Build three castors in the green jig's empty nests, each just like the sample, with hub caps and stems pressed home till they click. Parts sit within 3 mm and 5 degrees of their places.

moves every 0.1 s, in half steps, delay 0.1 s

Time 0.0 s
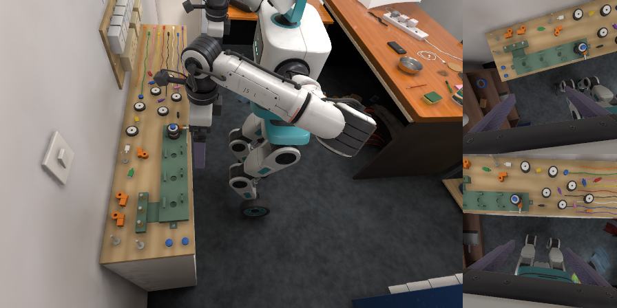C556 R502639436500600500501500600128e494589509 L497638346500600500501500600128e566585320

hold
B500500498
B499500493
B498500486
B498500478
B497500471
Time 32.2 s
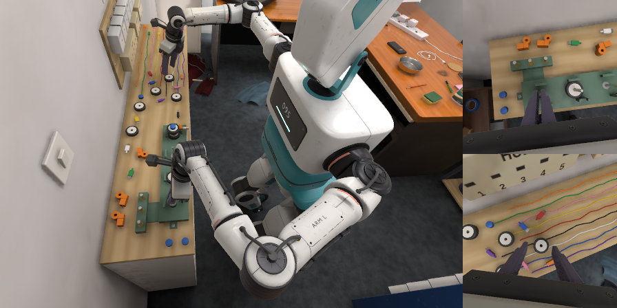C556 R449689493477597510540500592063e538620501 L473689327474596497488500599007e529614265

hold
hold
hold
R498510500 L500504500
R498522500 L500508498
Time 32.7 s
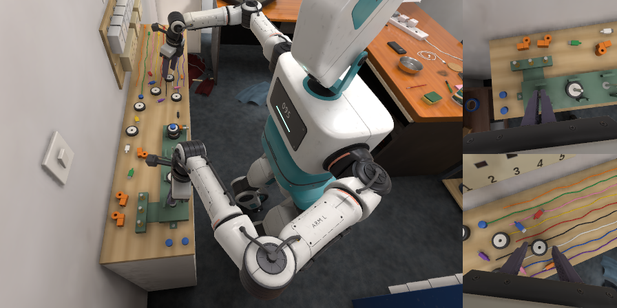C556 R449694494477597511540500592063e538620501 L473689327474596497488500599007e529614265

R498532500 L500512498
R500532500 L500514500
R502526500 L500512500
R500514500 L500508500
L500504500
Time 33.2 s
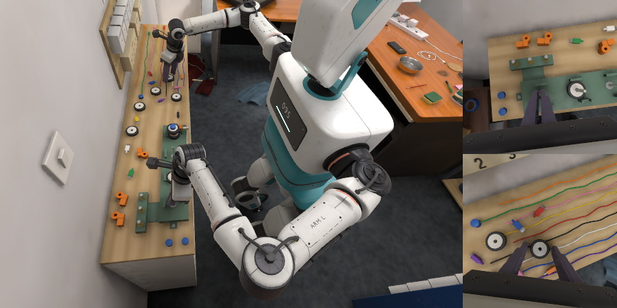C556 R449701494477597511540500592063e537621501 L473692327474596497488500599007e528615265

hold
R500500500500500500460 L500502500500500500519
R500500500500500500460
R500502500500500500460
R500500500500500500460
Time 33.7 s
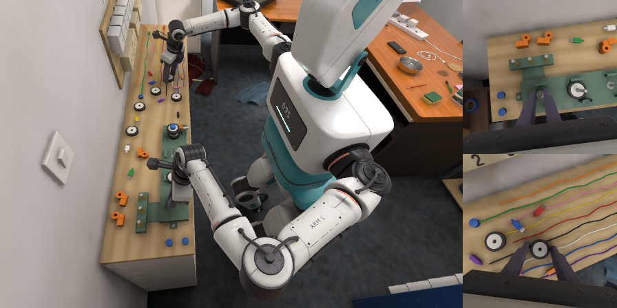C556 R449701494477597511540500592048e537621501 L473693327474596497488500599026e528616265

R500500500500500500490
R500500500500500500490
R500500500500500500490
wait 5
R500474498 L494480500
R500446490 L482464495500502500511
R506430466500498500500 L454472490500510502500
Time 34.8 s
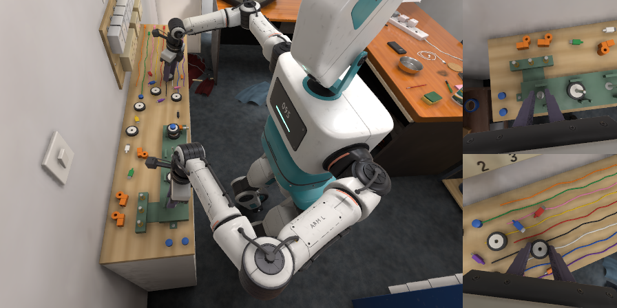C556 R448698494476597511540500592046e537621501 L472690327474596497489499599026e528615265

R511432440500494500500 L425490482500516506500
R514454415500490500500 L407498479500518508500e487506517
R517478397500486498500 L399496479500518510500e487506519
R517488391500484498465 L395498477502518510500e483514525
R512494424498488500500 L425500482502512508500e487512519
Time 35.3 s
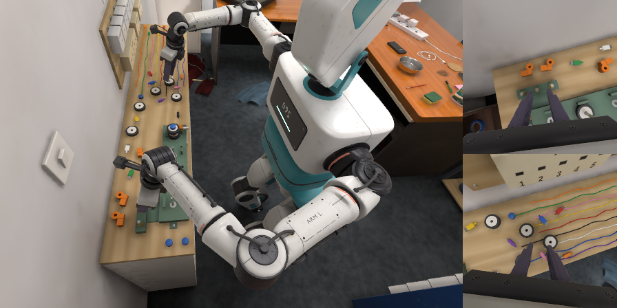C556 R452685473475596509532499595036e537620501 L450687322468595502503499600037e526615269

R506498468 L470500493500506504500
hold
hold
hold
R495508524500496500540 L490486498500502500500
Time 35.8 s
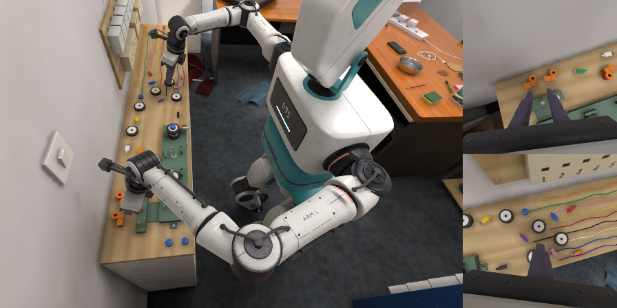C556 R453684466475597507529500596000e534620500 L443687321467594504508499600037e524617271

R491518552500490500540 L476476495500504502500
R488526574500486500540 L450498492500508504500
R486530581500484500540 L431530487500512506500
R487532565500486500540 L439542485500510506500
R492528542500492500526 L458536490500506504500
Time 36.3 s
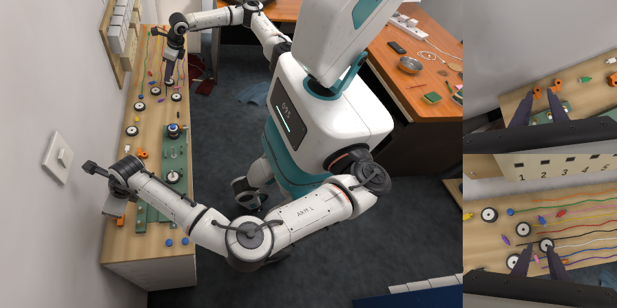C556 R450690482475597505518500598047e539620502 L432689318465593506515499599037e522619276

R499516520500496500500 L480520495
R500504506 L494508500500502502500
hold
hold
hold
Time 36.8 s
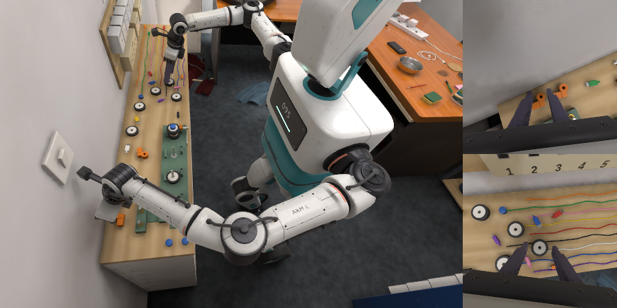C556 R450693486475597503515500599062e539620502 L428692317463593507517500599037e520623279

R500500500
R500506500
R500518500
R500530500
R500536500
R500530500
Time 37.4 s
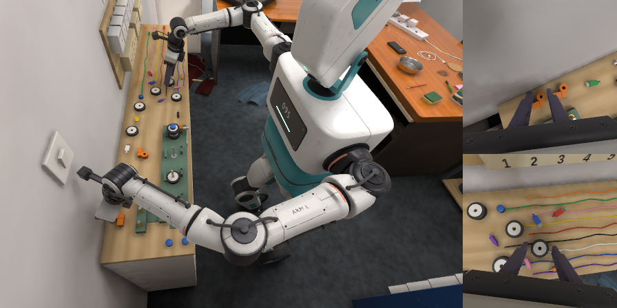C556 R450698486475597503515500599062e539620502 L428692317463593507517500599037e520623279

R500518500
R500508500
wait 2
R500500500500500500460
R500500500500500500460
R500500500500500500460
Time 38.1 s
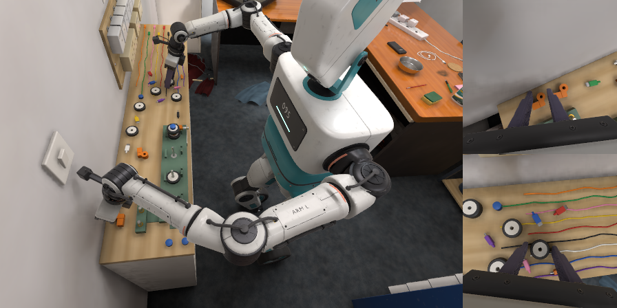C556 R450701486475597504515500599062e538621501 L428692317463593507517500599037e520623279

hold
R500500500500500500460
R500500500500500500490
R500500500500500500490
R500500500500500500490
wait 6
R500476498
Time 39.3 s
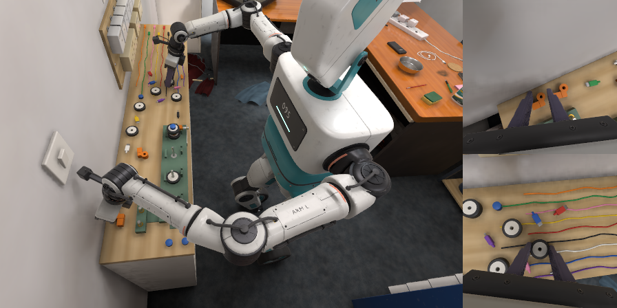C556 R450701486475597504515500599046e538621501 L428692317463593507517500599037e520623279

R502450492
R505434472
R509432448500498500500
R512450422500496500500
R517472407500492498500
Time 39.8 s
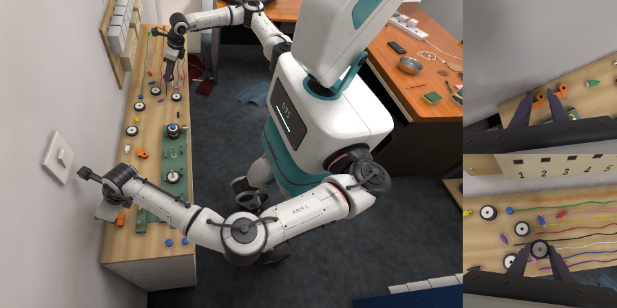C556 R451689480474596503515500599046e539620502 L428692317463593507517500599037e520623279

R517486399500490498500
R517490399500492500500
R517492399500494500500
R517492399498492500500e453496480
R517492399498492498500e449492475 Le500496498
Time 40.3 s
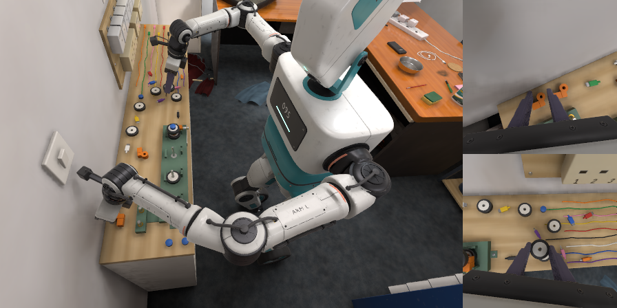C556 R455684453474596503508500600046e531620499 L428692317463593507517500599037e520623279

R517490399500492500500
R517490399500492500500
R517490399498492500500
R517490399498494500500
R517490399500494500500
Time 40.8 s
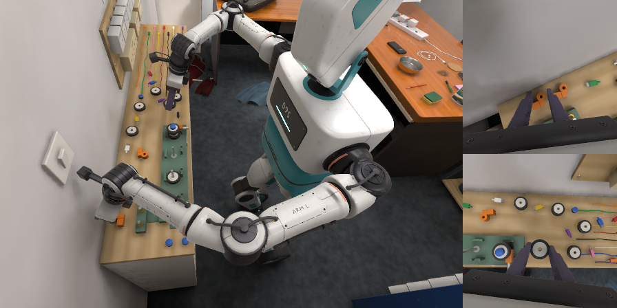C556 R460681425474596500501500600046e516619490 L428692317463593507517500599037e520622279

R517490397500492498500e435490437
R517490399498492498500e439484431
R517490399498492500500e444490427
R519492399500492500500e446494419
R517492399500492500500
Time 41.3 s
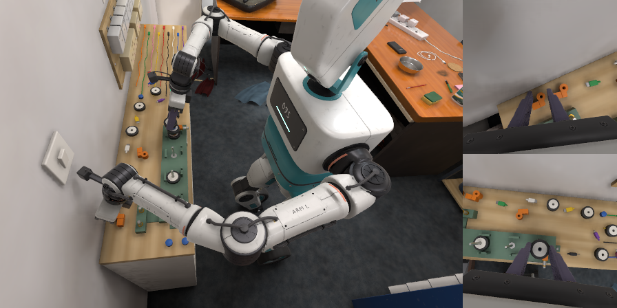C556 R465678397474597499494500600046e498617472 L428692317463593507517500599037e520622279

R515498405498492500500
R511514434
R508530466
R503524486
R500510496
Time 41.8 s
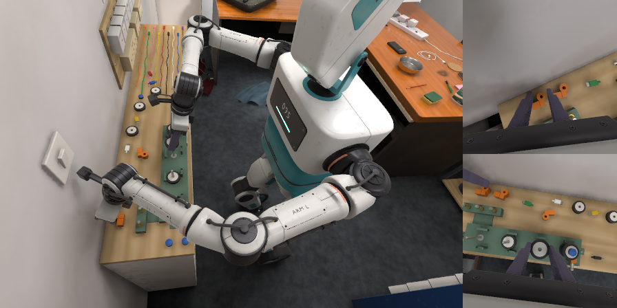C556 R468681377475597497489500599046e489618454 L428692317463593507517500599037e520622279

hold
hold
R500502502
R498504502
R498512500
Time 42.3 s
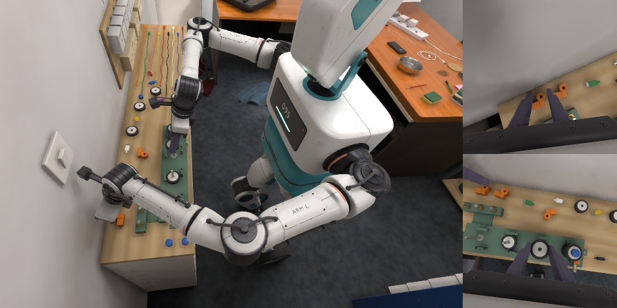C556 R468682377475597497489500599046e489618454 L428692317463593507517500599037e520622279

R500520500 L500502500
R500532500 L500514500
R500546500 L502526500
R500552500 L502536502
R500548500 L500538500
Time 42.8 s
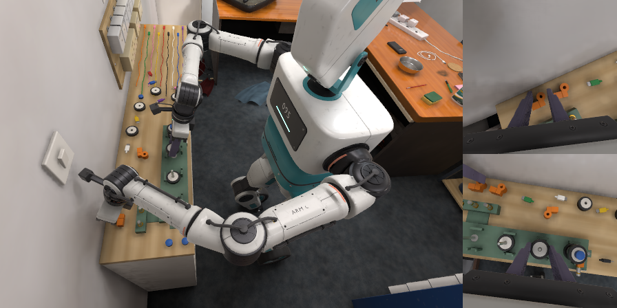C556 R468689377475597497489500599046e489622454 L428695317463593507517500599037e520624279

R500532500 L500528500
R500516500 L500514500
hold
R500502500
L500500500
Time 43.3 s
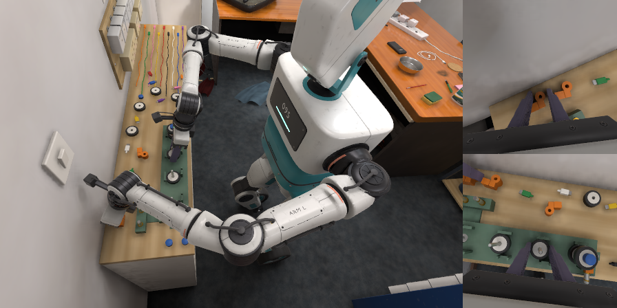C556 R468697377475597497489500599046e489626454 L429701317463593507517500599037e520627280

R500500500500500500517 L500500500500500500463
hold
hold
hold
hold
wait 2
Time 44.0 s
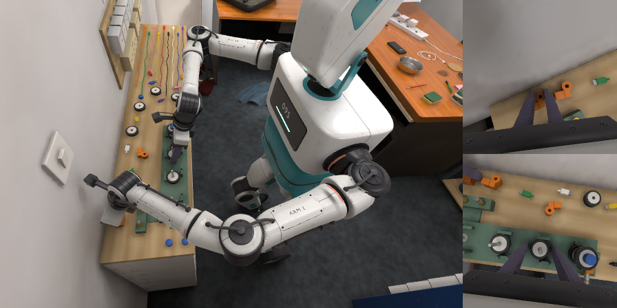C556 R468697377475597497489500599063e489626454 L429701317463593507517500599023e520627280

hold
R500474500 L502474502
R498446504 L506446506e498464494
R489426517 L517430515500494500500
R476424537 L531434526500482500500
R459446560500506500500 L538452532500456500500
